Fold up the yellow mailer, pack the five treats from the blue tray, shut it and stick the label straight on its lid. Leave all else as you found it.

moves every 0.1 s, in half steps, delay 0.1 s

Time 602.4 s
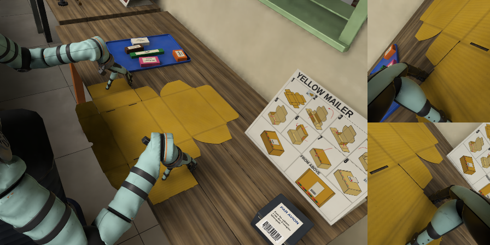C546 R516692381492600495586509551081t513489603i518589604m504589605e463667309 L454692486492600495415491449081t513510603i518410604m503410605e365666479

R487502491i500501500 L490502495
hold
Rm499495501 Lm501505502
hold
Rm499495500 B499500500
B492500500
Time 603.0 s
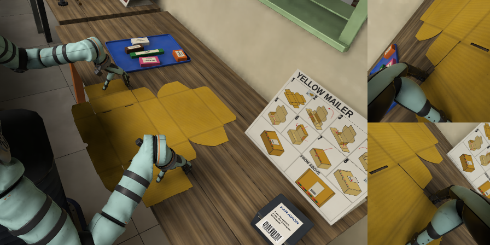C546 R514692380492600495586509550081t513489603i518589604m504589605e462667308 L452692485493600495414491449081t513511603i518411604m503410605e364666479

B483500500
B480500500
Lm500509502 B487499500
Rm500497501 L498502500m500508501
Rm500501501 Lm500504500
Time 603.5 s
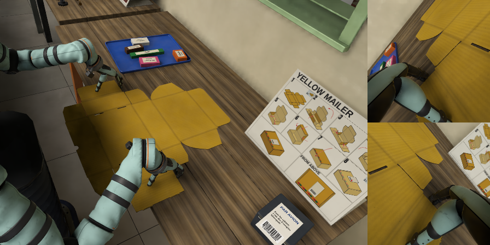C546 R507691375493600495586509550081t513489603i518589604m503586605e456667304 L445692481493600495414491450081t513511603i518411604m504412606e358666476

Rm500503501 Lm500501499
Rm500506500 Lm500496500
R496502498500500502500m501510500 Lm500492500
Rm501511499 Lm500491500
Rm501510499 Lm500490499
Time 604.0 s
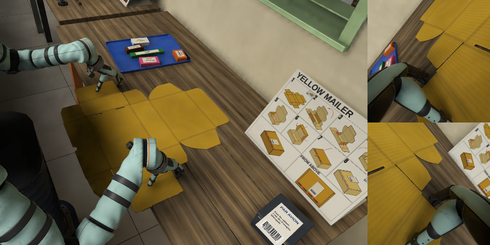C546 R508692376492600495586509550081t513489603i518588604m503584606e456667304 L446692481492600495414491449081t513510603i518411604m504418606e358666476

Lm500490499
Rm500507499 Lm500490499
R502496498500500500500 L500496500500500500500
R519466489 L503468488500502500500m499493499
R538432476502500502500m500499500 L506436472500504500500m500499500
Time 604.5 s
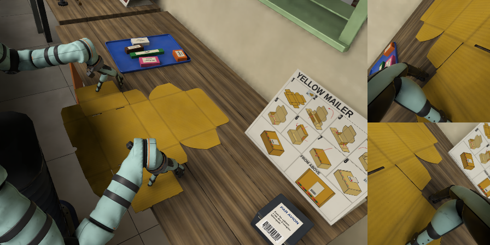C546 R508692376492600495586509550081t513489603i518588604m504593605e457667304 L446692482492600495414491449081t513511603i518411604m504408605e358666476

R543436483511502509500m500496501 L510446445500508498500m500503500
R542460497523506516500m500495501 L515478417502512496500m500505501
R538482508529508520500 L520496403502514494500
R531496516531508520500 L520502401500516494500
R527502518531508520500 L520504401500516496500
